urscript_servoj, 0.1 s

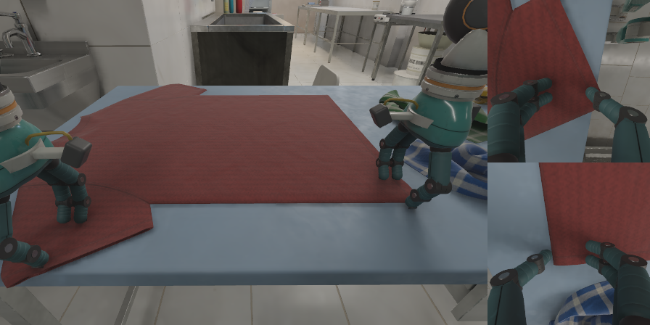R joints 63 55 -63 89 75 -81 46, 489 -251 817, 1 0 -100, 100 0 1, 47, tips 0 -33 145, 12 32 146, -12 32 146. L joints 49 58 -52 111 68 -89 57, 394 236 818, 0 0 -100, -100 0 0, 47, tips 0 33 146, 12 -31 146, -12 -31 146. Torso joints 485. Base. Head 0 34. Camera 195 0 1060, 83 0 -56, 0 -100 0
servoj([1.1035, 0.9604, -1.1056, 1.5547, 1.3099, -1.4061, 0.8027]) # right
rq_move(159) # right
set_thumb([0.000, -0.033, 0.145]) # right
set_index([0.012, 0.032, 0.146]) # right
set_middle([-0.012, 0.032, 0.146]) # right
servoj([0.8638, 1.0194, -0.9133, 1.9398, 1.1884, -1.5510, 1.0024]) # left
rq_move(160) # left
set_thumb([0.000, 0.033, 0.146]) # left
set_index([0.012, -0.031, 0.146]) # left
set_middle([-0.012, -0.031, 0.146]) # left
set_torso([0.485])
set_base([0.000, 0.000, 0.0000])
set_head([-0.0016, 0.6006])

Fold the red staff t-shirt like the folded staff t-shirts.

servoj([1.1042, 0.9588, -1.1073, 1.5488, 1.3170, -1.4128, 0.7983]) # right
rq_move(194) # right
set_thumb([0.000, -0.022, 0.143]) # right
set_index([0.012, 0.022, 0.145]) # right
set_middle([-0.012, 0.023, 0.145]) # right
servoj([0.8622, 1.0184, -0.9158, 1.9384, 1.1865, -1.5490, 1.0020]) # left
rq_move(212) # left
set_thumb([0.000, 0.017, 0.141]) # left
set_index([0.012, -0.019, 0.144]) # left
set_middle([-0.012, -0.019, 0.144]) # left
set_base([0.000, 0.000, -0.0001])
